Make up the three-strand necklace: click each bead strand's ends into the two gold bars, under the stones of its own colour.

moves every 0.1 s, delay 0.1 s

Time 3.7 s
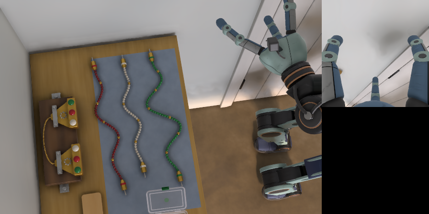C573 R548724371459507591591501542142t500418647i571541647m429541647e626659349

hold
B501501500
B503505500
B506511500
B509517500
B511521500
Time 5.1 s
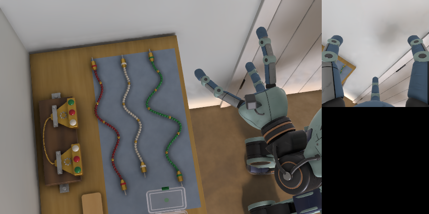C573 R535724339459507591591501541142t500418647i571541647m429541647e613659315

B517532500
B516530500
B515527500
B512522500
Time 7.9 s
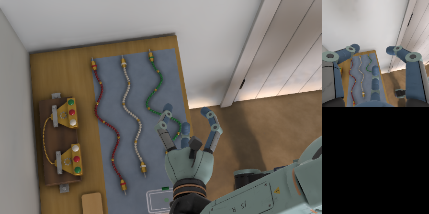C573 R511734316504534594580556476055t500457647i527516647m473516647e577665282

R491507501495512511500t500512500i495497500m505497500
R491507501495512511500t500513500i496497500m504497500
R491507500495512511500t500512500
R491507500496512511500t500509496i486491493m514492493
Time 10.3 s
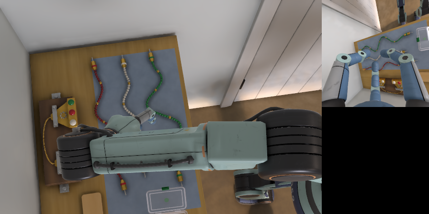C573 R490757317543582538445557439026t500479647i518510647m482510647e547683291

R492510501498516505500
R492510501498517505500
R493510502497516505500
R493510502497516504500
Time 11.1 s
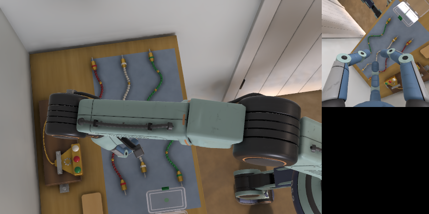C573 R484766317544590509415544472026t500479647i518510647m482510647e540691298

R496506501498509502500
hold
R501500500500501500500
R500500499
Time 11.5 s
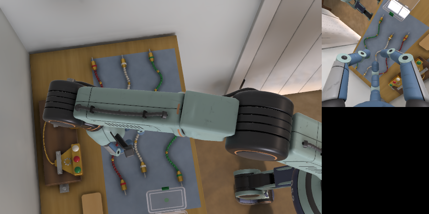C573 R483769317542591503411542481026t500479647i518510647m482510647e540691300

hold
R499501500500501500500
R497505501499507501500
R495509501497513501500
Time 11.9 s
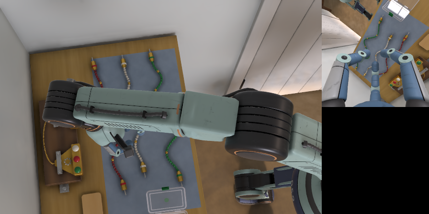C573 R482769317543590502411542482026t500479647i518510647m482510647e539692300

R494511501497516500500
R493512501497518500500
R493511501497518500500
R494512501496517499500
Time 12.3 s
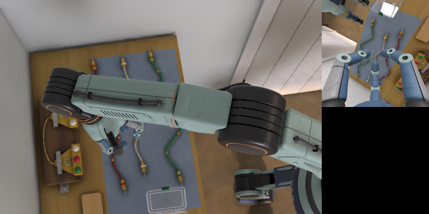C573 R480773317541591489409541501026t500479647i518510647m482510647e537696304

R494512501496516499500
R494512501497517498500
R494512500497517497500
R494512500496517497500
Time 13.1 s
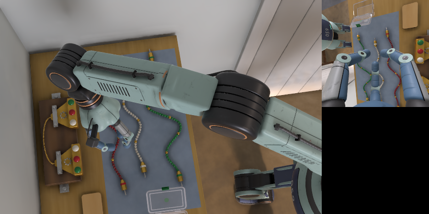C573 R475784317534585459423550540026t500479647i518510647m482510647e532706313

R495513499495516494500
R495512499495515494500
R496513499495515494500
R496514499495515494500
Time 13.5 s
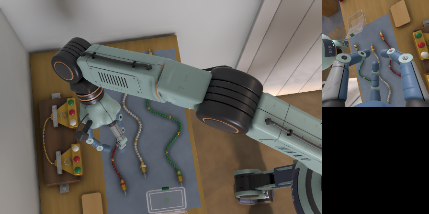C573 R472790316529578445442560555026t500479647i518510647m482510647e530713319

R496514499495515493500
R497514499494515492500
R497514498494514492500
R497514497494514492500
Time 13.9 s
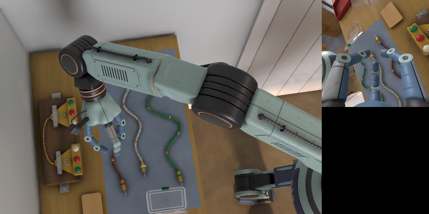C573 R471795315524571434460569560026t500479647i518510647m482510647e529718322

R498515496494513491500
R499517495494511491500
R499519493496506494500
R499521491498501497500
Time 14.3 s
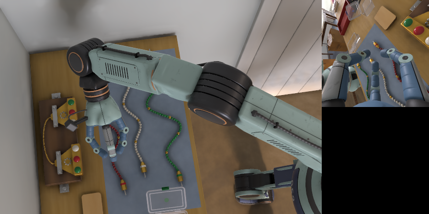C573 R470803312519561423483579559026t500479647i518510647m482510647e527726325

R499518491499499499500
R500512494500499499500
R501505497
hold
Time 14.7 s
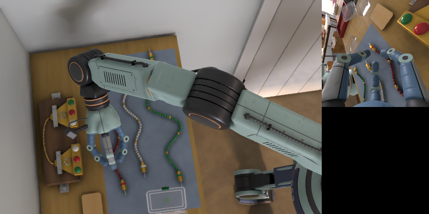C573 R470809309521560423484580558026t500479647i518510647m482510647e525730324

hold
R500500500
R500501499
R502502495
R505503490
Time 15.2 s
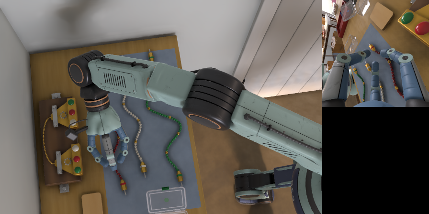C573 R470810309521560423484580558026t500479647i518510647m482510647e525730323

R508505484
R510506481
R510507481
R509508482
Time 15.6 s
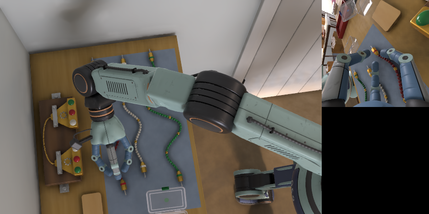C573 R473812301521560423484580558026t500479647i518510647m482510647e526724320

R506509486
R503508493
R502506497
R501504498
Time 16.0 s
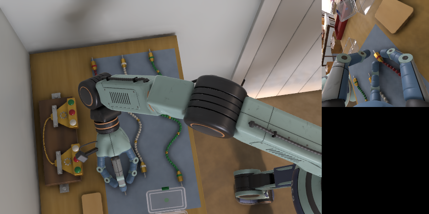C573 R476815297521560423484580558026t500479647i518510647m482510647e525723318

R500503499m500501500
Rt500506499i495498500m505499500
R500503499t500506500i491497501m509497501
R500504499t500505500i494498501m505500501
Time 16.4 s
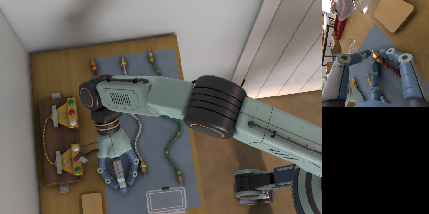C573 R476816296521560423484580558023t500480647i517508646m482508646e525724318

R500505500t500505500i495499500m505499500
R500505500t500503500i498501499m503501499
R501505499t500506497i490498495m511498495
Rt500512493i480493489m520494489
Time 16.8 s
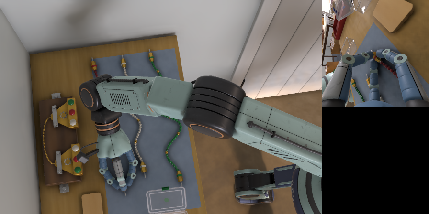C573 R476817297521560423484580558010t500487647i513502646m487502646e525725318

R500504499t500518488i472490481m528490481
Rt500518488i470489479m529489479
Rt500517489m528491480
Ri471492479m529491479
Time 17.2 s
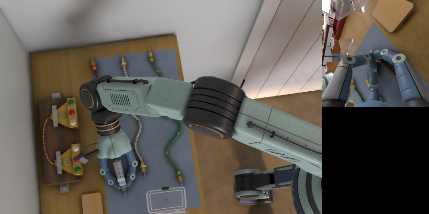C573 R476818296521560423484580558003t500492643i510499644m490499644e525725318

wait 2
R500502500
R500500500
R500497500
R500494500
R500490500t500516490i471490478m529489478
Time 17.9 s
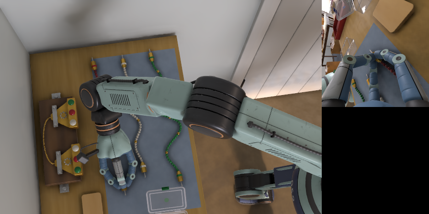C573 R476817296521560423484580558002t500493643i510500645m490500645e525724318

R500488500m529489478
R500492500t500515490i472489478
R500497500m528489478
Ri472490479m528490479
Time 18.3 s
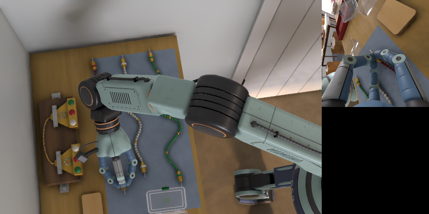C573 R476813296521560423484580558002t500494643i510500645m490500645e526721318

hold
R500499500500501500500t500514491i473490480
R499494502501507500500
R498489505502514500500
R498487508503522500500m527490480
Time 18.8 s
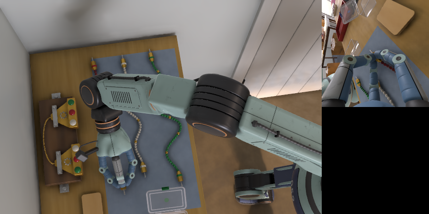C573 R475812296518560422487580559002t500494643i510500645m490500645e527719318

R498488510503528500500
R497489511504531500500
R496491511504532499500
R496494510504531499500t500513491
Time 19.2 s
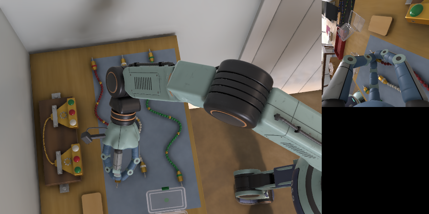C573 R473806301482565426515576563002t500494642i510500645m490500645e537700318

R495495510503531498500
R494496510503530498500
R494498510503531498500
R494500509503531497500t500514491i472490479m528490479
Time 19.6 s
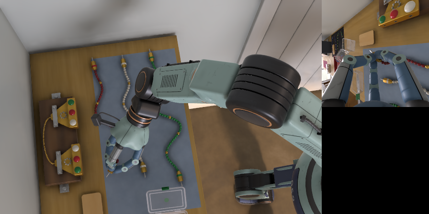C573 R470804305456568441541573554001t500494642i510500645m490500645e543692315

R492501509503531496500
R490503508503531496500m528489479
R490505507502530497500
R491506505501525497500
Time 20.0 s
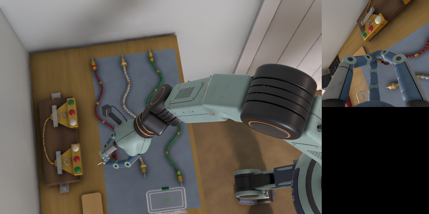C573 R465805311437573474567568528001t500494642i510500645m490500645e547685306

R492506503501519498500
R491508501501510499500
R490509500m528490479
R493506501500501500500
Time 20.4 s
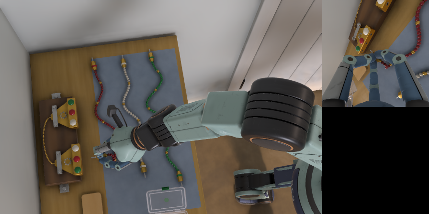C573 R462808312434575489574566512001t500494642i510500645m490500645e545686303

hold
hold
hold
R496499499500499502500
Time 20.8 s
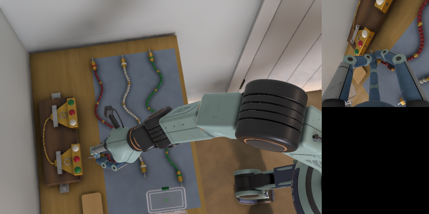C573 R460810312434575490574566511001t500494642i510500645m490500645e544688303

R492499498500499503500
R491499498
R492499498
R494500499
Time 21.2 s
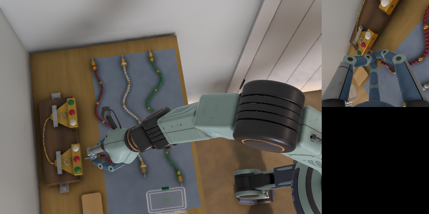C573 R457809312433573489572568512001t500494642i510500645m490500645e542689303

R496500500
R495500500
R494500499
R494500499
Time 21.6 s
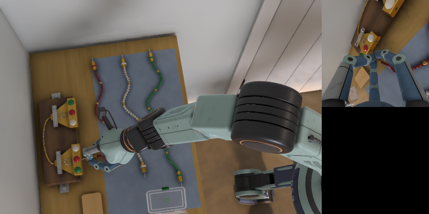C573 R455809311433573489572568512001t500494642i510500645m490501645e542690303

R495500499t500513492i473490480
R496500499m527489480
Rt500512492m527489480
hold
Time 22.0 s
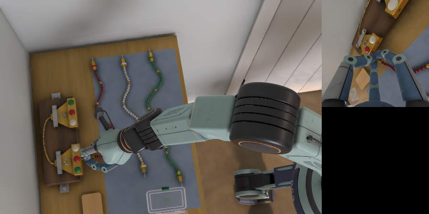C573 R454809311433573489572568512001t500495642i510501645m490501645e541690303

Rt500511493i474490481m526490481
hold
Ri475490482
Rt500510493m525490482
R499500500
hold
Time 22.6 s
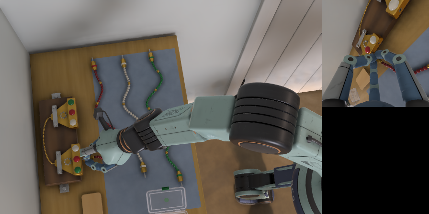C573 R454809311433573489572568512001t500495642i510501645m490501645e541690303

hold
R500500500t500509494i477490483m524490483
R501500500t500502498i486496491m514496491
Rt500492503i500504499m500504499
R502500500499500501500t500487505i507508502m493508502
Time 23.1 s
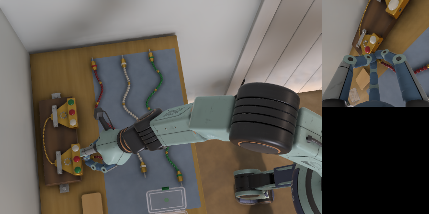C573 R454809311433573489572568512001t500494642i510501645m490500645e541690303

R505501500499500504500i508509502m492509502
R507503501499500507500t500493502i507509502m493509502
R507505501498500512500i502504501m498504501
R507506501498500516500i500501500m500501500
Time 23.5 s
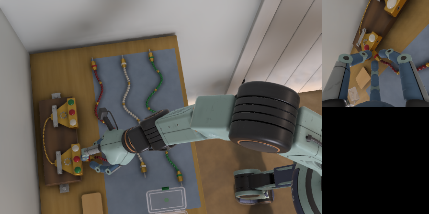C573 R456810311427567488566574511023t500481647i517510647m483510647e540692304

R506506502498501515500i499499500m501499500
R504506501498501512500t500505500i496497500m504497500
R502503500499500507500i496497500
R500501500t500505500i496497500m505497500
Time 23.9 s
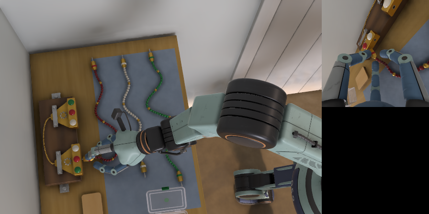C573 R458812311416552487552585508021t500482647i516510647m484510647e537696307

R499501500t500499500i495497500m505497500
R498501499i495497500m505497500
Ri495497500m505497500
R498500500i495497500m505497500
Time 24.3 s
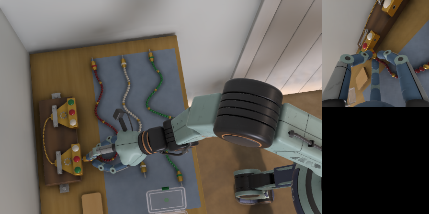C573 R457812311415550486550587508011t500483647i510506647m490506647e536698307

Ri494497500m501499500
R497499499i493496499
R494499499t500508497i489494493m512494493
R491499498t500523487i471483475m531483476
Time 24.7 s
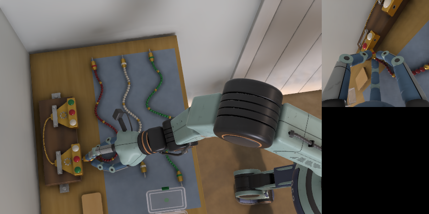C573 R457812311415550486550586508010t500483647i509505649m490505648e536698307

R490498498t500534476i460476455m543476456
R488498498t500536472i457474447m545474447
R485499498
R486499497t500532475m544473448
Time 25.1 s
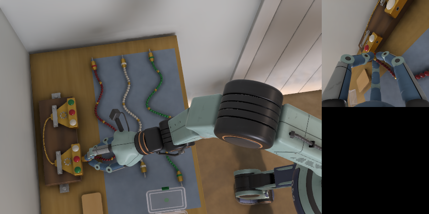C573 R455811311415551486550586508004t500490643i507507647m492507647e536698306

Rt500531476i458473448
hold
hold
R491500498
R495501499
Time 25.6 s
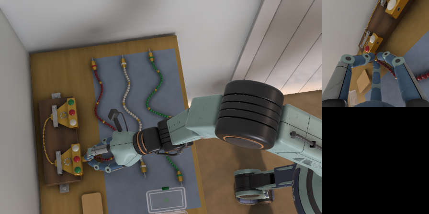C573 R455811311415551486551586508004t500491643i507507647m492508647e536698306

R499502499
R503502500
hold
R502502499
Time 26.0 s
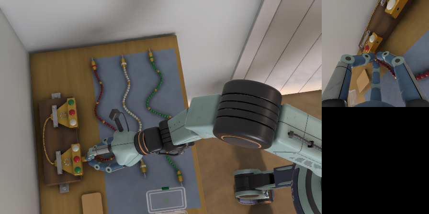C573 R455811311414550486549587508003t500490643i507506647m492506647e536698307

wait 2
R501502500t500528480i460476454m540475454
R500502500t500514492i476485478m524484478
Rt500496502i500499496m500498496
R499502499t500489503i510505499m490504499
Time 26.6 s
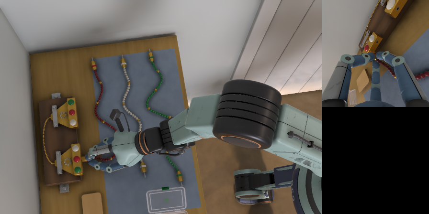C573 R455812311414550486549587508006t500489643i509506647m491506647e536698307

R500501499t500489504i512506500m489505500
R501500500t500490503i511506500m489505501
R505495502500501500500t500496502i505502501m495502501
R509491504499502499500t500501500i500500501m499500500
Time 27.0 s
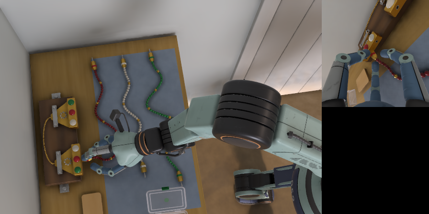C573 R456812311415550486550586508029t500477647i519511646m481511646e536698307

R511486510495504494500i499499500m501500500
R510482516491507488500
R508485520489510484500m501500500
R504490521490513482500
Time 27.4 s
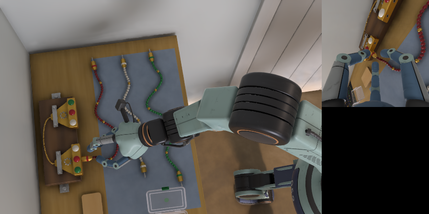C573 R461805317422561489562578492027t500479647i519511646m481511646e544688307

R500494524493517482500
R498495527496522483500
R498496530500525486500
R496497532503527488500
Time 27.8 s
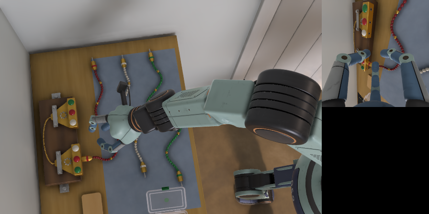C573 R461803330438578506573560467026t500479647i519511646m482511646e548684305

R496500530504527490500
R495501529505526492500
R494501530506527494500
R493503531508528497500
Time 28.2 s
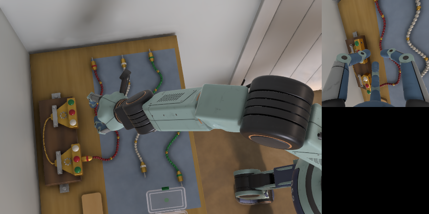C573 R459803345456583533561555443026t500479647i519511646m482511646e544687304

R493506530510528499500
R493507529513527502500
R493509526515525505500
R494511522517521508500
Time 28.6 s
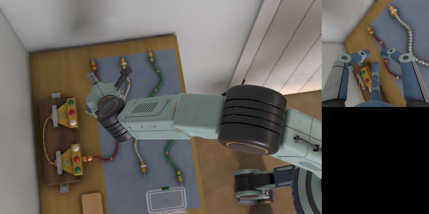C573 R457805359473574562533568434026t500479647i519511646m482511646e535698303

R496510514515515508500
R497509508512510506500
R499506503508506504500
hold
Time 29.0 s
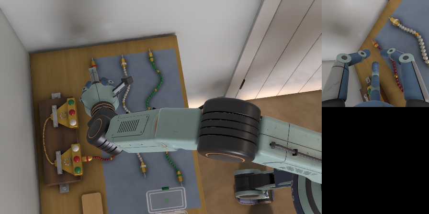C573 R456808364479559578516581443026t500479647i519511646m482511646e528708302

R500502500
hold
hold
hold
R499503507
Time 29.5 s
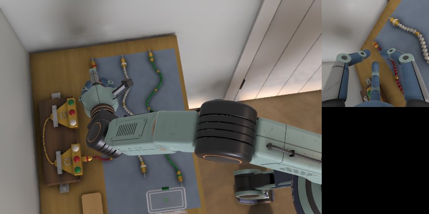C573 R456808364479558579515581444026t500479647i519511646m482511646e528709301

R497506516
R494509523
R493511525
R495511521
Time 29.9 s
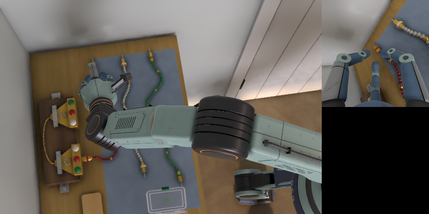C573 R454811370479558579515581444026t500479647i519511646m482511646e527712305

R497510513
R498508506
R499506502
hold
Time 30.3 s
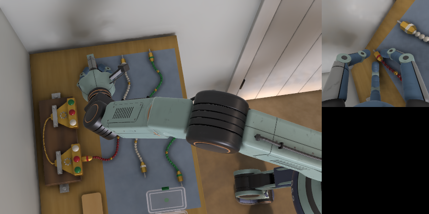C573 R453815376479558579515581444026t500479647i519510646m482510646e525717309

Rt500506500i496499501m505498501
R500503500i490496501m509496501
R500505500t500506499m504499500
R500505500t500506500i495499500m506498500
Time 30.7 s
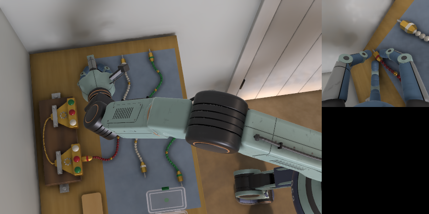C573 R453816376479558579515581444015t500484647i514506647m487506647e525718309

R500505500t500503498i496500497m506499497
R500505500t500509495i486495492m515494492
R500505501t500516490i477491484m524490484
Rt500519487i471488478m530488477
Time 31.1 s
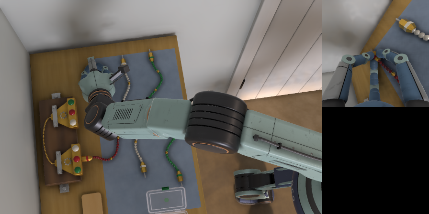C573 R453817376479558579515581444008t500490645i513502646m488502646e525718309

Ri472491480m528491480
Rt500516490m528491480
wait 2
Rm528491479
R500502499
R500500499
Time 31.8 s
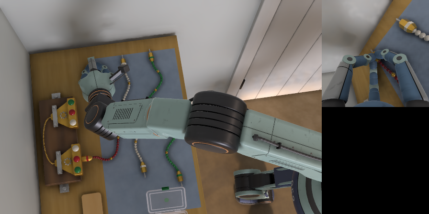C573 R453817377479558579515582444002t500493642i510500644m490500644e525718309

R500498500
R500495500
R500490499
R500487499
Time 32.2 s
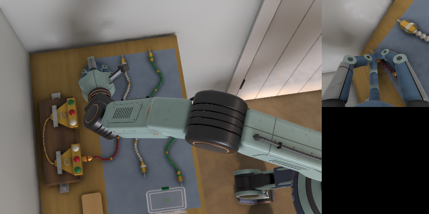C573 R453815376479558579515581444001t500494642i510501644m490501644e525717309

R500491500
hold
hold
hold
R501495496497495497500
